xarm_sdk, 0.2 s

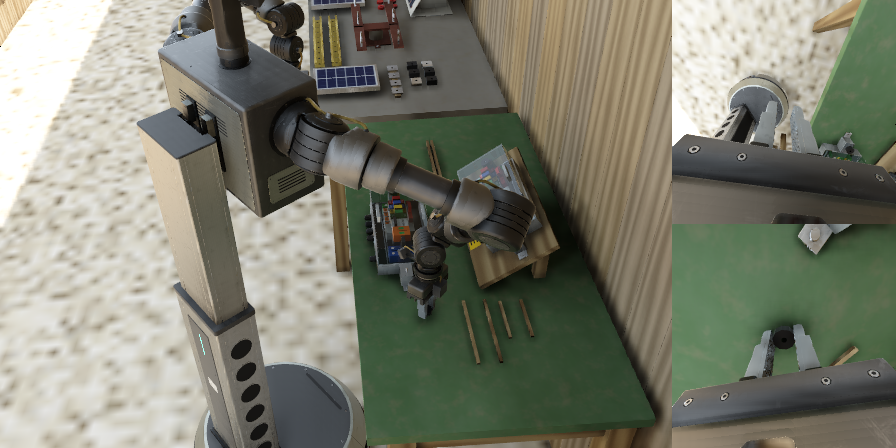R 276 -362 25, 0 0 -100, 97 23 0, 25. L 397 340 229, 0 0 -100, 82 -58 0, 19. Base. Camera -591 -1209 1329, 45 62 -65, 78 -62 -5
right.set_servo_cartesian([275.9, -362.0, 25.3, 179.8, -0.1, 103.1])
right.set_gripper_position(195)
left.set_servo_cartesian([397.4, 340.3, 228.8, 179.9, 0.0, 54.7])
left.set_gripper_position(143)
base.move(0.0, 0.0, 0.0)

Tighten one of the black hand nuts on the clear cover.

right.set_servo_cartesian([286.5, -333.9, 58.2, 179.8, -0.1, 100.7])
right.set_gripper_position(2)
left.set_servo_cartesian([413.3, 297.2, 215.5, 179.9, 0.0, 58.1])
left.set_gripper_position(243)
base.move(-0.1, 0.0, 0.0)
